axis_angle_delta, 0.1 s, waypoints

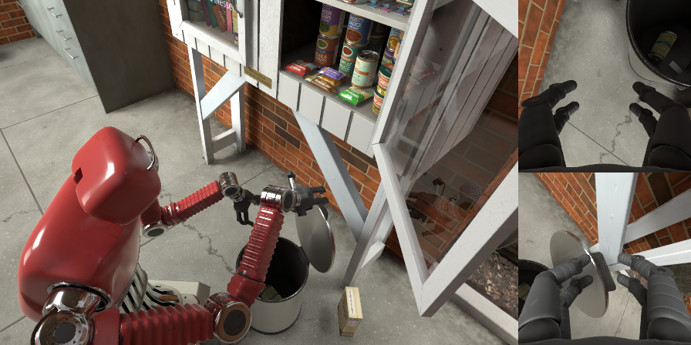R 682 283 676, 56 55 -62, 77 -8 63, 38, tips 18 -27 146, 18 27 146, -18 27 146, -18 -27 146. L 464 428 401, 37 15 -91, -35 -89 -29, 81, tips 19 48 147, 18 -48 147, -18 -48 147, -18 48 146. Camera 524 -444 1522, -3 71 -71, 100 5 1

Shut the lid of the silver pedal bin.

right position: 0.0 0.0 0.0; rotation: 0.77 -0.61 0.20 0.5; gripper: 3.8; thumb: 0.0 0.0 0.0; index: 0.0 0.0 0.0; middle: 0.0 0.0 0.0; ring: 0.0 0.1 0.0
left position: -1.5 3.5 0.0; rotation: 0.07 -0.18 0.98 6.0; gripper: 8.1; thumb: 0.0 0.0 0.0; index: 0.0 -0.1 0.0; middle: 0.0 0.0 0.0; ring: 0.0 0.0 0.0
